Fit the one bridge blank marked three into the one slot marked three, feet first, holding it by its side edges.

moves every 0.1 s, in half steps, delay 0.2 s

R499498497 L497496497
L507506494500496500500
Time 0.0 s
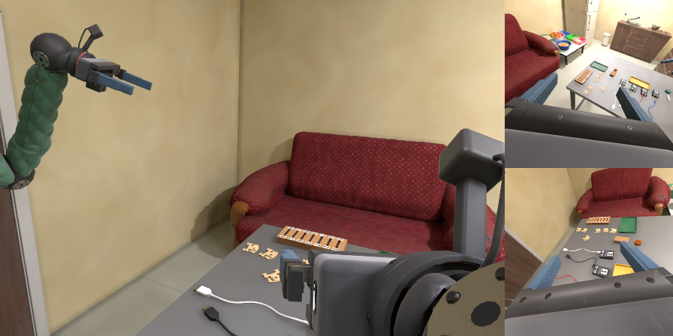C514 R521537318503535594600502496110e436567186 L431498445594534500496509400110e304567495

L522518487499490502500
L541534477500480504500
L557548470500470506500
L560556467497466507500e610514483
L558554467497464507500e627536466
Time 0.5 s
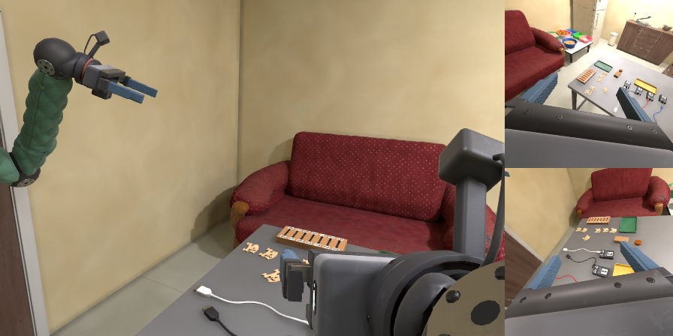C514 R521537318503536593600502496110e436567186 L438504443593536510507509401110e309565496

R497496497 L557550469497464507500
L552546471497464507500e618528456
L549546472495464507500e602500469
R496496499 L548544471495464507500e591478482
L547544473495464507500e588466483
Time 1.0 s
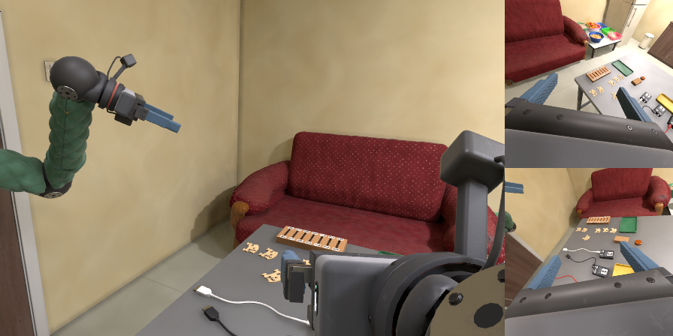C514 R522537318503535593600502496110e436567186 L454519435582543538539507408110e338570489

L546544475493464506500e584452488
R498496499 L548544476493464506500e580440492
L545544477493466506500e581436484
L537536478494472504500e567438487
L525524484495478502500e549422500
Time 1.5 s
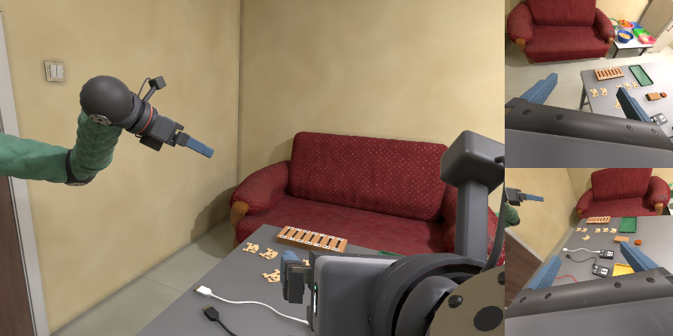C514 R522537317503535593600502496110e436567186 L468532428562550560567506426110e361559485

L520518488495484502500e537402510
L516516491495486502500e534396507
L516518493495486502500e535402499
L521520491494482504500e543404489
L524524488494480504500e552406477
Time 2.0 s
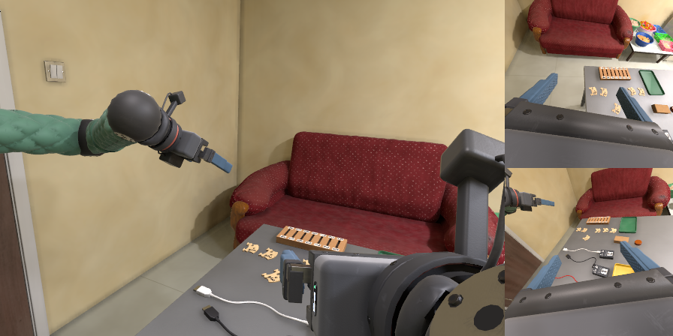C514 R521536317503535593600502496110e436567186 L475539425549553569580505440110e374535486

L527526485493476502500e558412467
R498498499 L533534483493472502500e566420457
Re505504510 L538536480490468503460e571430444
L538540478490464503460e574440436
L538540480491464501460e570466435
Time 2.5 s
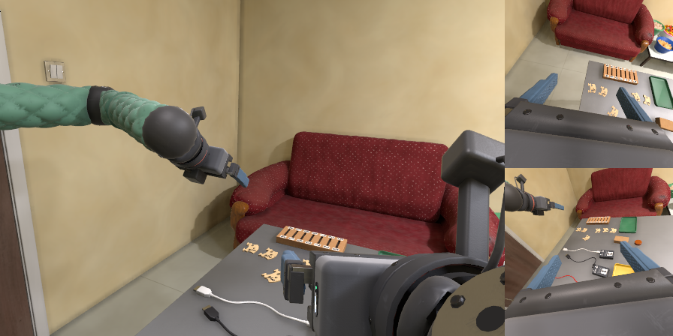C514 R522537317503535593600502496110e436567186 L483547421531557576591504459110e386510481

L538540480491466501460e566484435
L538542480491466501471e565490431
R495496502 L538544480492466499500e560502433
L538542480490466498500e558510433
L535544481490464498500e554506433
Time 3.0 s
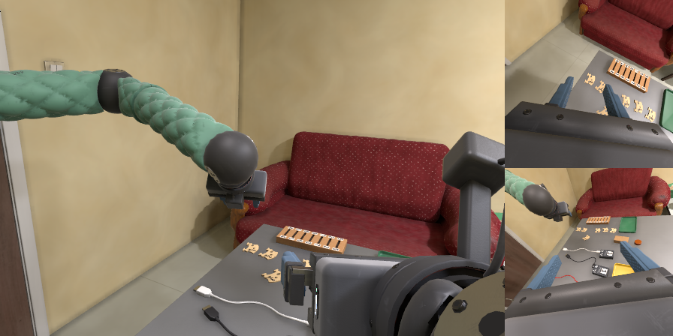C514 R522537317503535594600502496110e436567186 L494559416505563577600503492056e404499465

L534544483493464497500e553502429
L534544483493466497500e553498424
L534546483491466496500e552498421
L533548483491464495500e548500420
R497496501 L532548484493466495500e546510419
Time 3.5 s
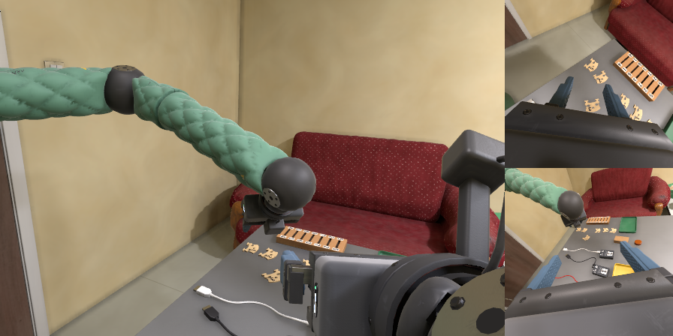C514 R521537317503535594600502496110e436567186 L505572411481569570597502525056e417498448

L526544489493470495500e540520430
L519540490493476495500e532534446
L511534494497486497500e522542461
L507532498e520540465
L504522500
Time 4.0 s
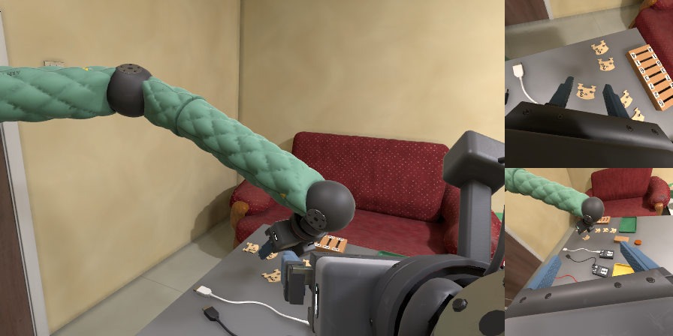C514 R521537317503535594600502496110e436567186 L512585407465573559586500551056e426498433

L499512497
L497504501
hold
hold
hold
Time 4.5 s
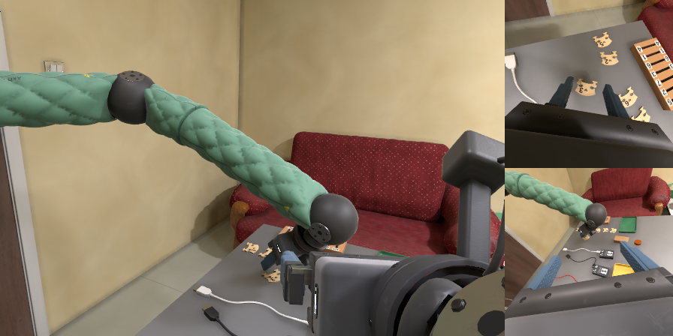C514 R521537317503535594600502496110e436567186 L514590407465573558586500551056e427502431

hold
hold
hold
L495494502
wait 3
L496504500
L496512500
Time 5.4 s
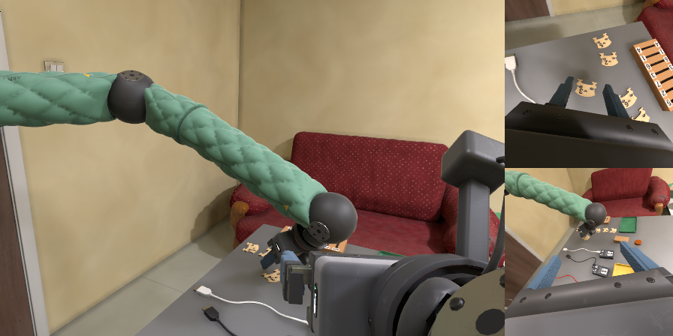C514 R521537317503535594600502496110e436567186 L513589407465573558586500551056e427501431

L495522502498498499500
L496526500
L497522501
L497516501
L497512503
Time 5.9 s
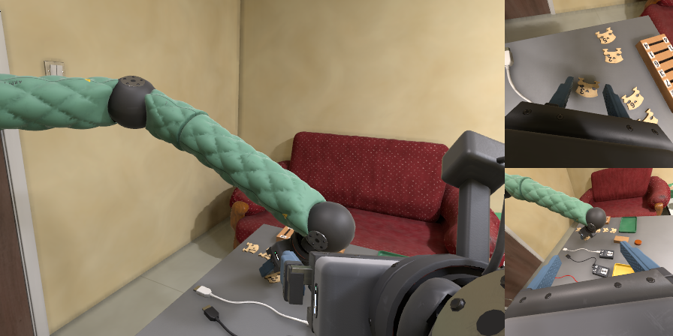C514 R521537317503535594600502496110e436567186 L513595407465574557585500552056e427504431

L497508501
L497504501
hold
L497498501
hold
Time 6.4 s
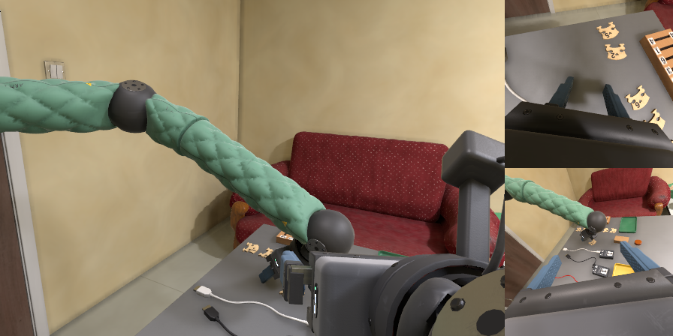C514 R521537317503535594600502496110e436567186 L513598407465574557585500552056e428507430

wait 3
L497482501
L497468501
L497460501
L497462501
L497470501
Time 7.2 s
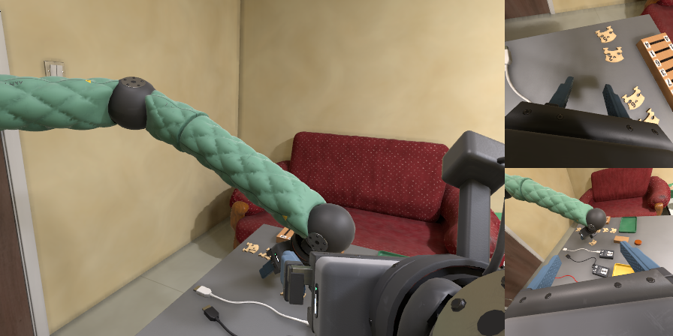C514 R521537317503535594600502496110e436567186 L513594407465574558586500552056e427505431

L497480501
L497490501
hold
hold
hold
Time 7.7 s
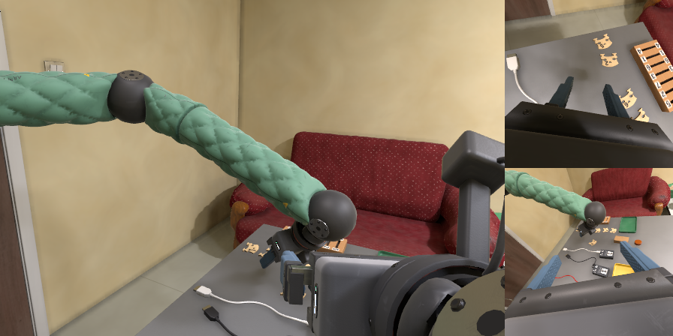C514 R521537317503535594600502496110e436567186 L513589407465574557585500552056e427501432

hold
L505496487500498500500
L515496472500496500500
L526496454500494500500
L532496444500492500500
R497496501 L529496447500492500500
L522498459500492500500
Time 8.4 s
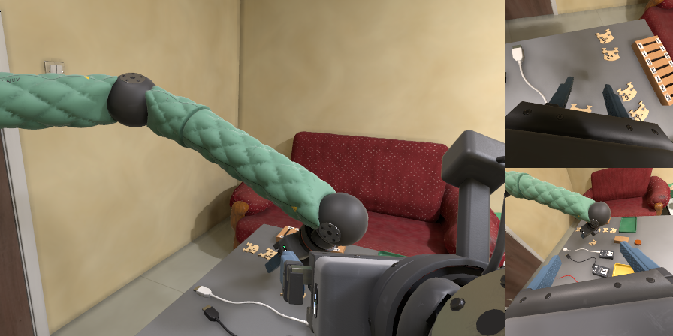C514 R521537317503535594600502496110e436567186 L517589401463574556584500554056e430503425

L513498477
L505496487501498498500
R497496503
hold
hold
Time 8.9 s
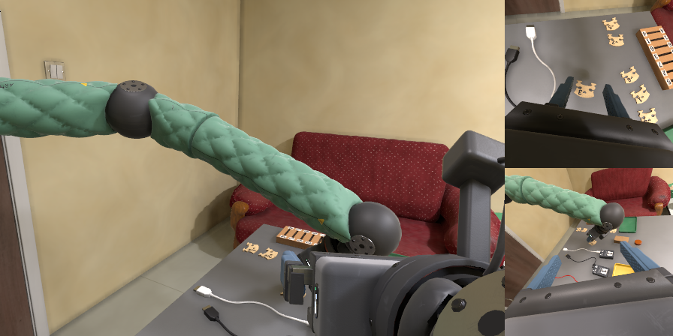C514 R521537317503535594600502496110e436567186 L523589392460574554581500559056e434507414

hold
R497496501 L497498501
R497496501
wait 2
L497506501
L496516499
L496524499500502500500
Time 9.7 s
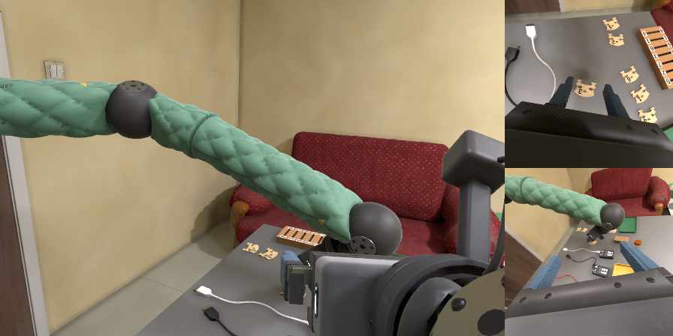C514 R521537317503535594600502496110e436567186 L523589392460574555581500559056e434507413

L496528499
L496528499
L497520501
L497514501
L497508501
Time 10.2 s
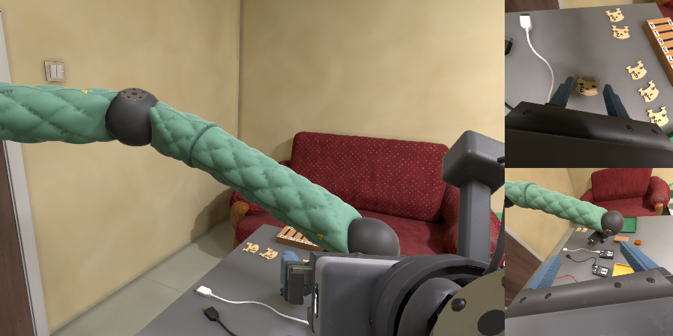C514 R521537317503535594600502496110e436567186 L523595391461574555581500558056e435511412

L496506500
hold
L497500503
hold
hold
hold
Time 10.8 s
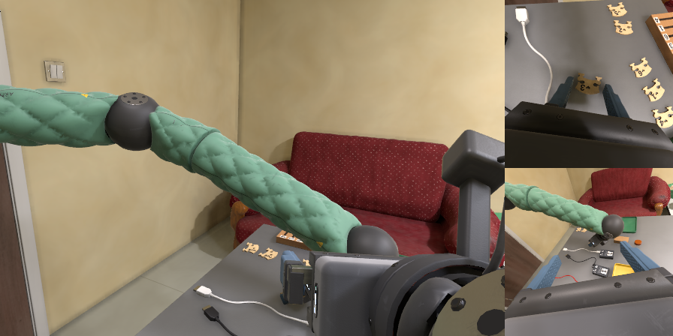C514 R521537317503535594600502496110e436567186 L523598391461574555581500558056e435513411

hold
L497500503500500500486
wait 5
L495496502
L495488502
L497474501
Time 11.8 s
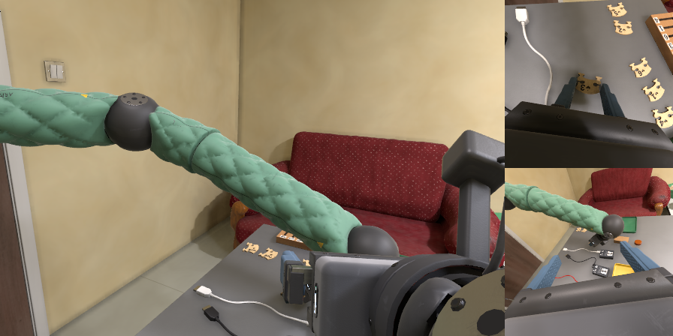C514 R521537317503535594600502496110e436567186 L523598391460573555581500558045e435513411

L497462501
L496458500
L497462501
L497478501
L497492501
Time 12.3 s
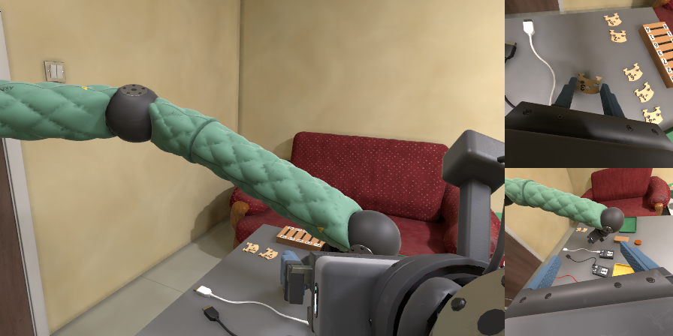C514 R521537317503535594600502496110e436567186 L523591391461574555581500558045e434509413

hold
hold
L498484506502500494500
L498472510506502490500
L502466518512504481500
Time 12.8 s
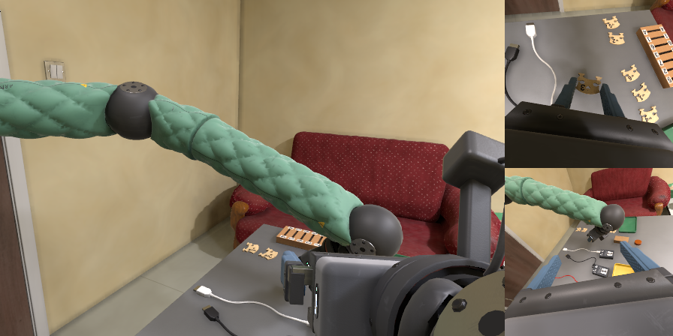C514 R522537317503535594600502496110e436567186 L523589391461574555581500558045e434508413

L504470523515504472500
L504474527515506467500
L506478530514506465500
L507482531509506465500
L508486529505506465500e481528548
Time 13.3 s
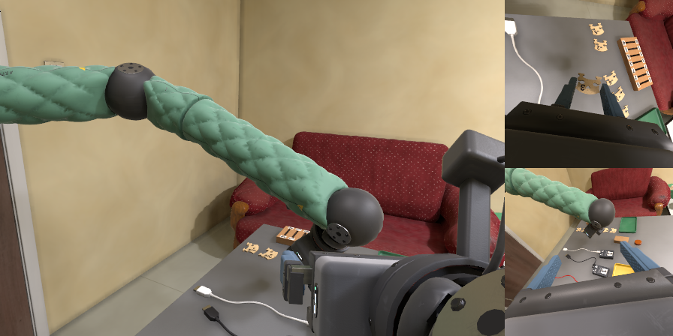C514 R521537317503535594600502496110e436567186 L524582397480573565581474553045e431498420

L507488526502506468500e474602572
Re505504510 L504492527500504472500e471634568
L504494529500504472500e471622553
L506492530499506470500e467618545
L507490533496506466500e459620544
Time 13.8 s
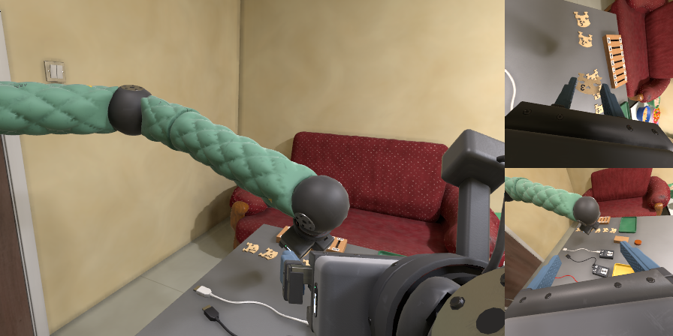C514 R521537317503535593600502496110e436567186 L527579403505573568572450548045e424509438

L508490535492506465500e454610540
L507494537488506465500e455604534
L507494537486506464500e449602532
L508496535484508468500e452592524
L509496538480508469500e451586522
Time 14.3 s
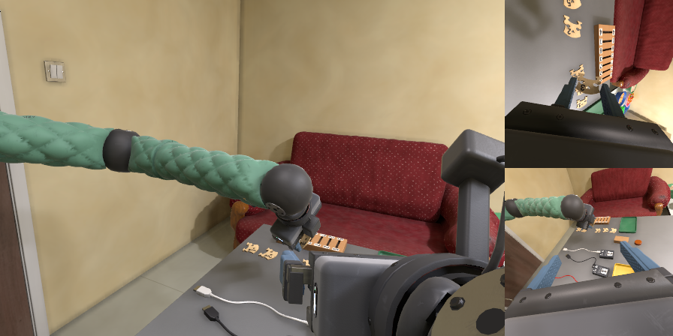C514 R521537317503535594600502496110e436567186 L529577412531572562555433550045e411537453

L510496536477506470500e450578517
L507496537477506472500e452574513
L508498535473508475500e453568512
L509500538471508476500e455560510
L510498536469508480500e460548510
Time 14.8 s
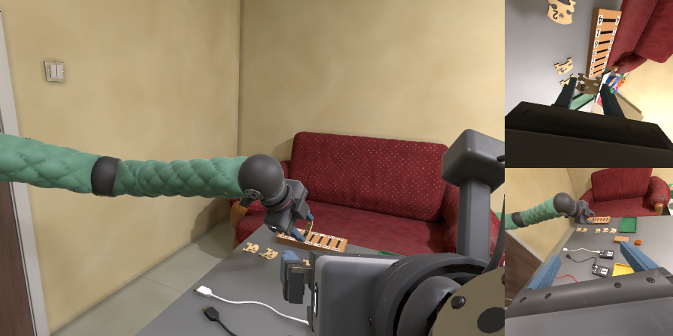C514 R521537317503535594600502496110e436567186 L532576421555571545539431561045e396558460

L508500535469508481500
L507500537466508483500
L508500535465508486500
L510500536465508491500
L510502534464508493500
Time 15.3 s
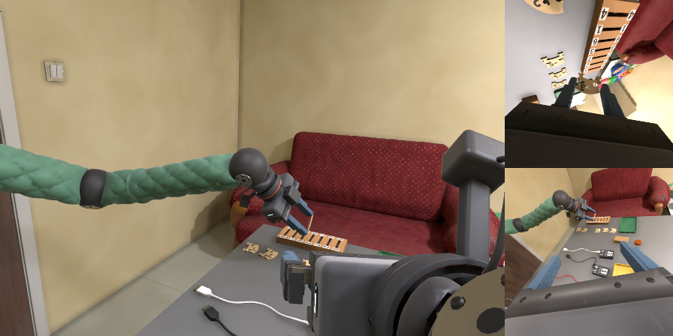C514 R521537317503535594600502496110e436567186 L535576431569569520533445577045e384569466

L509506533463508496500
L508506535462508498500
L508508535463508501500
L507512533464508505500
L507512531465508508500
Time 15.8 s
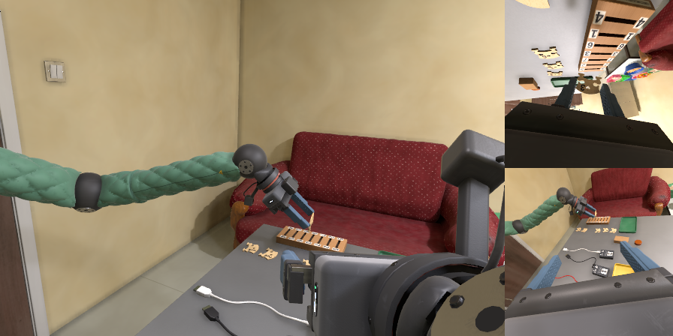C514 R521537317503535593600502496110e436567186 L538578440573568491537472588045e377572468

L507514526471506508500
L505516521478506507500
L502520516488504504500
L501524513
L502518507
